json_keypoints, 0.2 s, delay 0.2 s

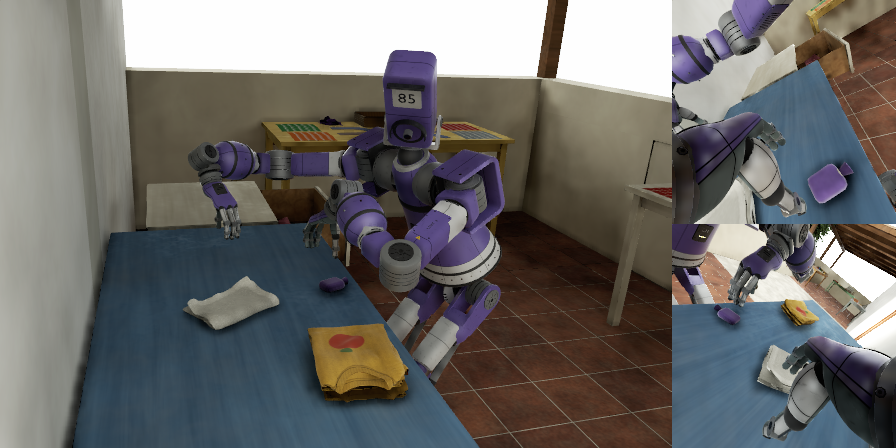R 514 -303 962, 0 0 -100, -6 100 0, 80, tips 15 -1 124, 21 94 125, 4 94 125, -13 95 122. L 304 -104 932, 0 0 -100, -2 100 0, 81, tips 15 1 124, 21 -95 126, 4 -95 125, -12 -96 122. Base. Camera 1237 1207 1560, -56 -76 -32, -81 58 5
{"right": {"points": [514.4, -302.9, 1082.4, 516.9, -353.2, 962.5, 511.1, -253.4, 962.2], "thumb": [14.6, -0.7, 123.9], "index": [21.2, 94.1, 125.1], "middle": [4.0, 94.5, 125.1], "ring": [-12.7, 94.8, 121.9]}, "left": {"points": [304.1, -103.9, 1052.0, 302.9, -53.5, 931.9, 305.3, -154.7, 932.1], "thumb": [15.2, 1.5, 124.2], "index": [21.0, -94.6, 125.7], "middle": [3.5, -95.0, 125.4], "ring": [-12.2, -95.8, 121.7]}, "base": [0.0, 0.0, 0.000]}

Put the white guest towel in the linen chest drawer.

{"right": {"points": [514.8, -303.3, 1082.1, 517.3, -353.7, 962.2, 511.4, -253.5, 962.0], "thumb": [14.7, -0.9, 123.9], "index": [21.1, 93.7, 125.1], "middle": [4.1, 94.7, 125.1], "ring": [-12.7, 94.2, 121.1]}, "left": {"points": [304.5, -104.2, 1051.8, 303.2, -53.7, 931.7, 305.6, -155.1, 931.9], "thumb": [15.3, 1.6, 124.9], "index": [21.0, -94.8, 125.7], "middle": [3.6, -95.2, 125.4], "ring": [-12.2, -96.0, 121.7]}, "base": [16.8, 32.0, 0.028]}
